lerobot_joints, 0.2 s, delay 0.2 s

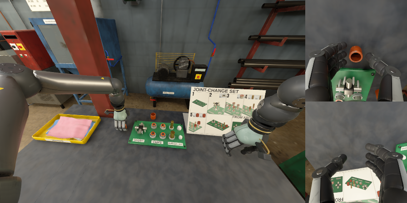R joints 142 63 -130 131 -82 21 69, 395 -326 132, 0 0 -100, 13 99 0, 42, tips 0 -30 145, 23 29 147, 0 29 146, -23 29 147. L joints 113 35 -127 94 -65 16 -33, 568 245 17, 0 0 -100, 100 -1 0, 43, tips 0 31 145, 23 -29 147, 0 -29 147, -23 -29 146. Torso joints 652. Base. Head 6 37. Camera 141 8 560, 79 8 -61, 10 -100 0
{"right_j1.pos": 142.0, "right_j2.pos": 63.2, "right_j3.pos": -130.0, "right_j4.pos": 131.1, "right_j5.pos": -82.2, "right_j6.pos": 21.1, "right_j7.pos": 69.2, "right_grip.pos": 33, "right_thumb_x.pos": 0.0, "right_thumb_y.pos": -30.5, "right_thumb_z.pos": 145.2, "right_index_x.pos": 23.0, "right_index_y.pos": 28.7, "right_index_z.pos": 146.7, "right_middle_x.pos": 0.0, "right_middle_y.pos": 29.4, "right_middle_z.pos": 146.3, "right_ring_x.pos": -23.0, "right_ring_y.pos": 29.1, "right_ring_z.pos": 146.7, "left_j1.pos": 112.5, "left_j2.pos": 34.5, "left_j3.pos": -127.3, "left_j4.pos": 94.4, "left_j5.pos": -64.5, "left_j6.pos": 16.3, "left_j7.pos": -32.9, "left_grip.pos": 34, "left_thumb_x.pos": 0.0, "left_thumb_y.pos": 31.1, "left_thumb_z.pos": 145.1, "left_index_x.pos": 23.0, "left_index_y.pos": -29.0, "left_index_z.pos": 146.7, "left_middle_x.pos": 0.0, "left_middle_y.pos": -29.4, "left_middle_z.pos": 146.7, "left_ring_x.pos": -23.0, "left_ring_y.pos": -29.1, "left_ring_z.pos": 146.5, "t1.pos": 651.7, "forward.pos": 0.0, "left.pos": 0.0, "turn_left.pos": 0.0, "pan.pos": 5.6, "tilt.pos": 37.3}

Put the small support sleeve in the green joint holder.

{"right_j1.pos": 142.0, "right_j2.pos": 63.2, "right_j3.pos": -130.0, "right_j4.pos": 131.2, "right_j5.pos": -82.2, "right_j6.pos": 21.1, "right_j7.pos": 69.2, "right_grip.pos": 34, "right_thumb_x.pos": 0.0, "right_thumb_y.pos": -30.6, "right_thumb_z.pos": 145.1, "right_index_x.pos": 23.0, "right_index_y.pos": 28.8, "right_index_z.pos": 147.0, "right_middle_x.pos": 0.0, "right_middle_y.pos": 29.5, "right_middle_z.pos": 146.2, "right_ring_x.pos": -23.0, "right_ring_y.pos": 29.2, "right_ring_z.pos": 146.7, "left_j1.pos": 112.6, "left_j2.pos": 34.6, "left_j3.pos": -127.3, "left_j4.pos": 94.4, "left_j5.pos": -64.6, "left_j6.pos": 16.3, "left_j7.pos": -32.9, "left_grip.pos": 20, "left_thumb_x.pos": 0.0, "left_thumb_y.pos": 21.2, "left_thumb_z.pos": 145.1, "left_index_x.pos": 23.0, "left_index_y.pos": -19.9, "left_index_z.pos": 146.7, "left_middle_x.pos": 0.0, "left_middle_y.pos": -19.3, "left_middle_z.pos": 146.7, "left_ring_x.pos": -23.0, "left_ring_y.pos": -19.4, "left_ring_z.pos": 146.5, "t1.pos": 651.7, "forward.pos": 0.0, "left.pos": 0.2, "turn_left.pos": 0.0, "pan.pos": 5.6, "tilt.pos": 37.3}
